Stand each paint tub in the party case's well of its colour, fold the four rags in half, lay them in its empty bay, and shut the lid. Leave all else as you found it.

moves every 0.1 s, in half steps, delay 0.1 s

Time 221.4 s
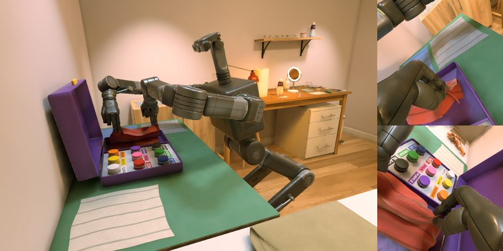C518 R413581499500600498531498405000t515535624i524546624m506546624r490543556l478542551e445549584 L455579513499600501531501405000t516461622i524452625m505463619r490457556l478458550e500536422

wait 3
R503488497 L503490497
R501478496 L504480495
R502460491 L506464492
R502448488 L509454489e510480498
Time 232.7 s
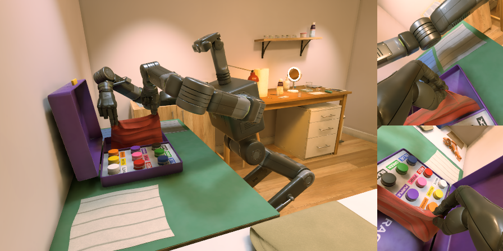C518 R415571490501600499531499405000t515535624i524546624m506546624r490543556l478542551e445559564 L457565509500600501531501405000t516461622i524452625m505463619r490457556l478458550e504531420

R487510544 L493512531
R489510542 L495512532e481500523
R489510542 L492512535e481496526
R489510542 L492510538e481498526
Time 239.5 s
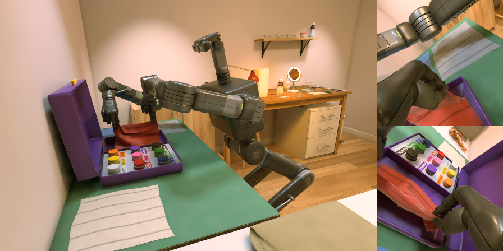C518 R406585516501600499531499405000t515535624i524546624m506546624r490543556l478542551e446569587 L451581529500600501531501405000t516460622i524452625m505463619r490457556l478458550e492534435

R500528500 L507540485
R505528491 L509536476
R508526484 L511532470
R512520479 L512526466
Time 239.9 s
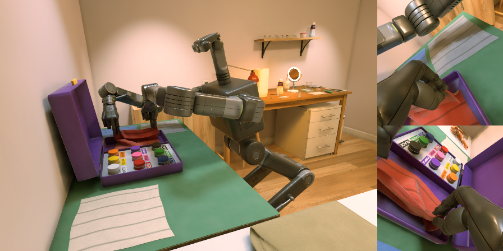C518 R406592516501600499531499405000t515535624i524546624m506546624r490543556l478542551e446573587 L452589526499600501531501405000t516460622i524452625m505463619r490457556l478458550e493539431

R513516475 L515524460e518516466
R514514473 L515522460e519512467
R514514473 L515522463e519512471
R511518480 L513524472
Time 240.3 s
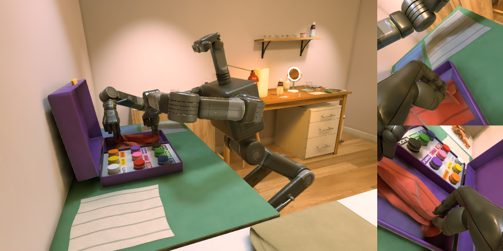C518 R408596511501600499531499405000t515535624i524546624m506546624r490543556l478542551e447575585 L455595518499600501531502405000t516460622i524452625m505463619r490457556l478458550e497541424

R507520488 L508524481
R504522498 L505526494
R501522506 L502524504
R500520510 L500522510
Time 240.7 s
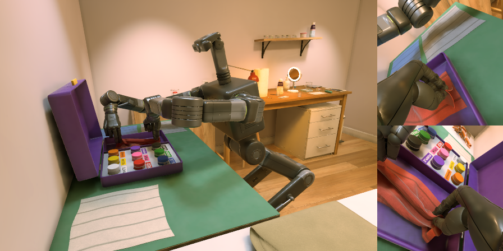C518 R409601509501600499531499405000t515535624i524546624m506546624r490543556l478542551e447578585 L456600515499600501531502405000t516460622i524452625m505463619r490457556l478458550e497544422

R500516510 L500518510
R501508506 L499510504
L500506500
hold
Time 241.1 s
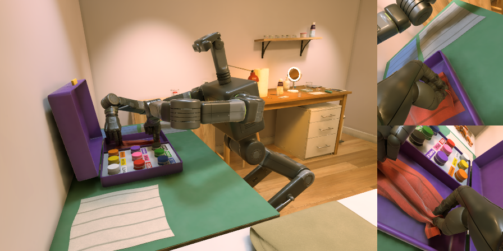C518 R409604510501600499531499405000t515535624i524547624m506546624r490543556l478542551e448579586 L455604516500600501531501405000t516460622i524452625m505463620r490457556l478458550e496546423

hold
R502492501 L502488501
R500482500 L502476504
R500468500 L499460507
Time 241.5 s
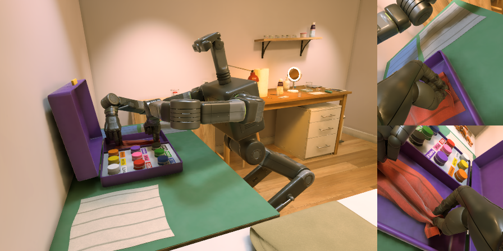C518 R409602510501600499531499405000t515535624i524547624m506546624r490543556l478542551e447578586 L455602516499600501531501405000t516460622i524452625m505463620r490457556l478458550e496545424

R503458500 L500448510e498474509
R503450500e491470495 L500440510e500470510
R503448497 L500434510e501472508
R503444497 L499432507e501470511
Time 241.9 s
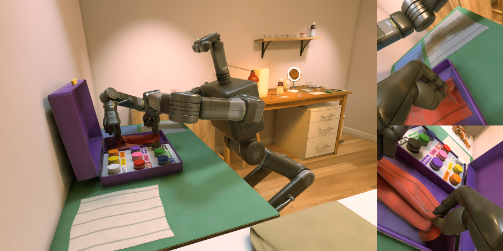C518 R409593510501600499531499405000t515535624i524546624m506546624r490543556l478542551e446573585 L454590519499600501531501405000t516460622i524452625m505463620r490457556l478458550e496539425

R504446495 L501432506
R505440491 L502430501
R506432487 L503426497
R508418481 L506418489e510468503
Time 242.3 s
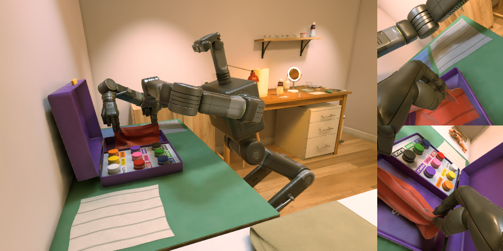C518 R409581508501600499530499405000t515536624i524546624m506546624r490543556l478542551e445566582 L454576519499600501531501405000t516460622i524452625m505463620r490457556l478458550e497533427

R512408473 L508408484e517462498
R513404469 L509404479e517464498
R513404469 L511404478e518466500
R513408472 L509408479e516466503
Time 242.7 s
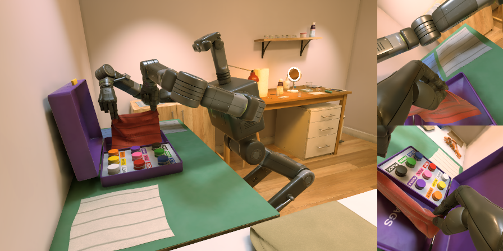C518 R411562503501600499531499405000t515536624i524546624m506546624r490543556l478542551e445553574 L456557515499600501531502405000t516460622i524452625m505463620r490457556l478458550e501525426

R512416473 L508416481
R511424478 L506424484
R510440482e513442472 L509440486
R505458488e511452480 L505458491
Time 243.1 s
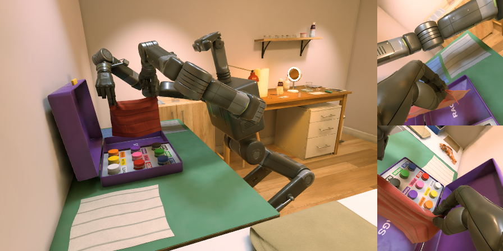C518 R413547498501600499531499405000t515536624i524546624m506546624r490543556l478542551e447541566 L457542512499600502531502405000t516460622i524452625m505463620r490457556l478458550e504520427

R504470493 L502470494
R504484495 L503484497
hold
R503498503
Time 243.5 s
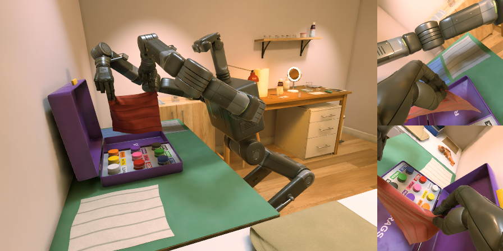C518 R413544497501600499531499405000t515536624i524546624m506546624r490543556l478542551e448536564 L457538511499600501531501405000t516460622i524452625m505463620r490457556l478458550e504519428

R503498503 L502498501
hold
hold
hold
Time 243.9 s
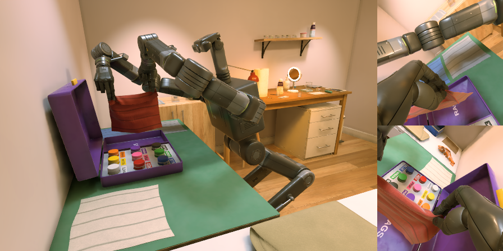C518 R413543497501600499531499405000t515536624i524546624m506546624r490543556l478542551e448536564 L457538511499600501531501405000t516460622i524452625m505463620r490457556l478458550e504519428

hold
hold
Re504484508
Re506474515
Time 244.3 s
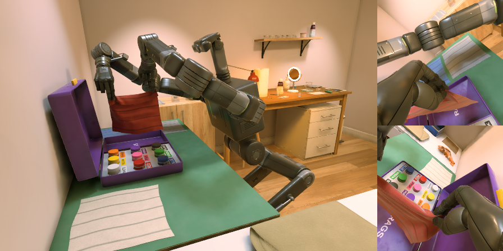C518 R413544497501600499531499405000t515536624i524546624m506546624r490543556l478542551e448536564 L457538511499600501531501405000t516460622i524452625m505463620r490457556l478458550e504519428

Re507468516
Re505472509
Re508472506 Le503498500
Re508472506
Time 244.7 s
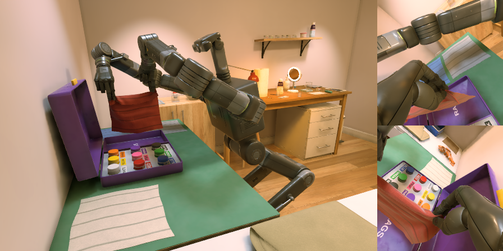C518 R413544497501600499531499405000t515536624i524546624m506546624r490543556l478542551e450529568 L457538511500600501531501405000t516460622i524452625m505463620r490457556l478458550e504518428

Re510470503
Re510472500
R503500500e513470497
Re517460501
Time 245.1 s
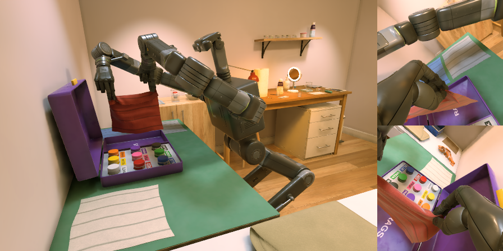C518 R413544497501600499531499405000t515536624i524546624m506546624r490543556l478542551e451525570 L457538511499600501531501405000t516460622i524452625m505463620r490457556l478458550e505518428

hold
hold
hold
hold
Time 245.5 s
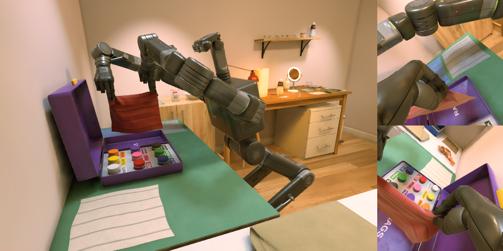C518 R413543497501600499531499405000t515536624i524546624m506546624r490543556l478542551e453521570 L457538511499600501531501405000t516460622i524452625m505463620r490457556l478458550e505518428

hold
hold
hold
B499502500
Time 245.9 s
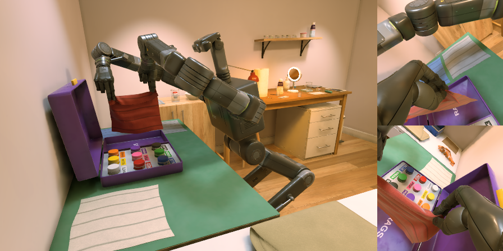C518 R413544497501600499531499405000t515536624i524546624m506546624r490543556l478542551e453521570 L457538511499600501531501405000t516460622i524452625m505463620r490457556l478458550e505518428

B496508500
B490518500
B484529500
B479539500
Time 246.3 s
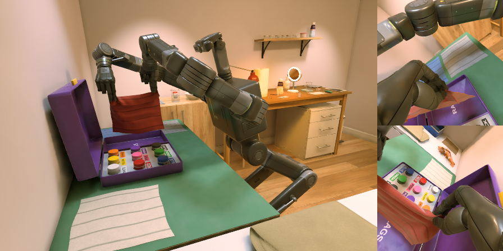C518 R418544492501600499530498405000t515536624i524546624m506546624r490543556l478542551e459521565 L462539506500600501531501405000t516460622i524452625m505463620r490457556l478458550e511518422

B474547499
B471552499
B470556499
B469557500
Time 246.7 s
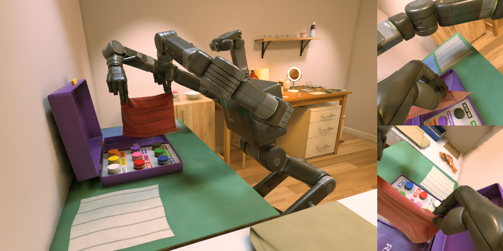C518 R437543475501600499530499405000t515536624i524546624m506546624r490543556l478542551e477521548 L481538489499600501531501405000t516460622i524452625m505463620r490457556l478458550e529518405

B470556500
B472552500
B474547499
B478540499
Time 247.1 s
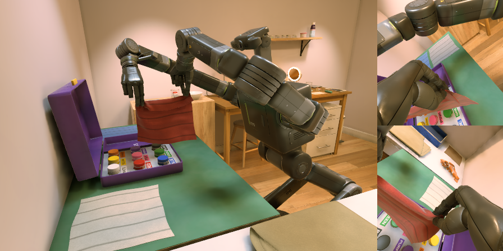C518 R456543456501600499530499405000t515536624i524546624m506546624r490543556l478542551e496521530 L500538470499600502531502405000t516460622i524452625m505463620r490457556l478458550e547518388

B483531500
B488521500
B494511500
hold
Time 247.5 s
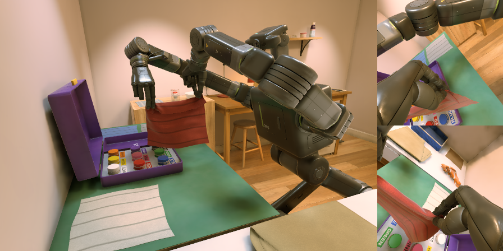C518 R465543449501600499530499405000t515536624i524546624m506546624r490543556l478542551e504521523 L509538462499600502531502405000t516460622i524452625m505463620r490457556l478458550e555518380

hold
hold
hold
hold
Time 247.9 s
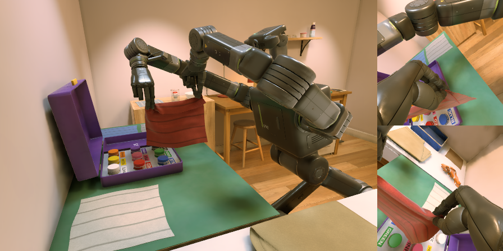C518 R464544449501600499530499405000t515536624i524546624m506546624r490543556l478542551e504521523 L508538463500600501531501405000t516460622i524452625m505463620r490457556l478458550e555518380

hold
hold
R502498501
hold
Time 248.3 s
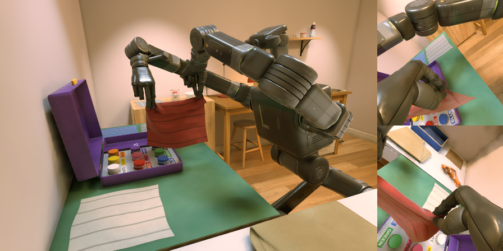C518 R464544449501600499530499405000t515536624i524546624m506546624r490543556l478542551e504521523 L508538463499600501531501405000t516460622i524452625m505463620r490457556l478458550e555518380

hold
hold
hold
hold
